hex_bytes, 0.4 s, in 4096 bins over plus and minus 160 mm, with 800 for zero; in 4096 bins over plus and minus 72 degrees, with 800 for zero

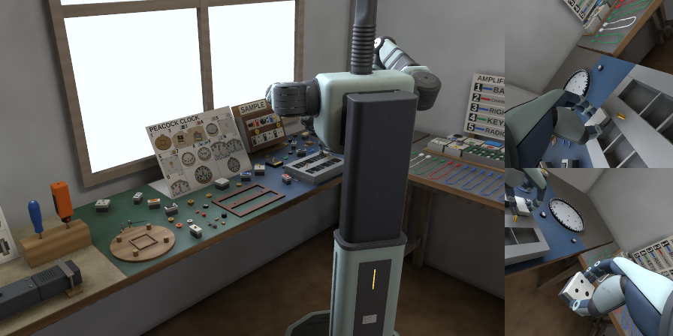R 464 680 1696, -1 100 0, 50 0 86, 40, tips 13 12 105, 20 64 105, 5 65 105, -9 36 47. L 310 741 1873, 2 100 1, -75 2 -66, 16, tips 14 -24 104, 21 -53 105, 7 -53 105, -8 -36 47. Base. Camera 800, -1 40 92, 100 2 0

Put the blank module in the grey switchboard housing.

800800800800800800B1280080080080080080080080080080080080080480E883800800800FB58067D37DA80180E7F57F780D801800800800800800800
